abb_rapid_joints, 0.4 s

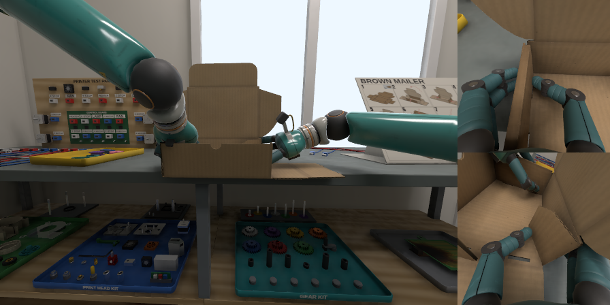R joints 83 48 -38 73 121 -60 1, 633 -29 817, 6 93 -37, 94 8 35, 26, tips 0 -11 143, 12 38 147, -12 26 148. L joints 139 57 -118 118 -142 68 21, 631 134 821, 80 7 -60, 3 -100 -9, 18, tips 0 4 138, 12 -31 142, -12 -31 144. Torso joints 316. Base. Head 2 8. Camera 178 3 898, 99 3 -14, 3 -100 0
T_ROB_R: MoveAbsJ [82.6,47.9,-37.7,73.0,121.4,-59.8,1.1], vmax, fine, tool0;
T_ROB_R: g_MoveTo 26.3;
T_ROB_R: Set_thumb [0.0,-11.2,143.3];
T_ROB_R: Set_index [11.5,38.3,147.0];
T_ROB_R: Set_middle [-11.5,26.0,148.2];
T_ROB_L: MoveAbsJ [138.8,57.4,-117.9,118.0,-142.4,67.6,21.5], vmax, fine, tool0;
T_ROB_L: g_MoveTo 18.2;
T_ROB_L: Set_thumb [0.0,4.5,138.3];
T_ROB_L: Set_index [11.5,-30.9,142.3];
T_ROB_L: Set_middle [-11.5,-30.7,144.2];
Set_torso [315.9];
Set_base [0.0,0.0,0.0];
Set_head [2.0,8.0];

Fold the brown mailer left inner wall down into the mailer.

T_ROB_R: MoveAbsJ [82.3,47.9,-38.2,71.8,120.7,-60.4,0.3], vmax, fine, tool0;
T_ROB_R: g_MoveTo 27.5;
T_ROB_R: Set_thumb [0.0,-16.7,145.0];
T_ROB_R: Set_index [11.5,36.6,146.8];
T_ROB_R: Set_middle [-11.5,17.9,145.8];
T_ROB_L: MoveAbsJ [136.4,56.9,-118.4,117.8,-146.6,67.8,23.8], vmax, fine, tool0;
T_ROB_L: g_MoveTo 14.9;
T_ROB_L: Set_thumb [0.0,0.5,136.3];
T_ROB_L: Set_index [11.5,-31.6,142.4];
T_ROB_L: Set_middle [-11.5,-30.7,144.5];
Set_base [0.0,-0.1,0.0];
Set_head [1.9,8.0];
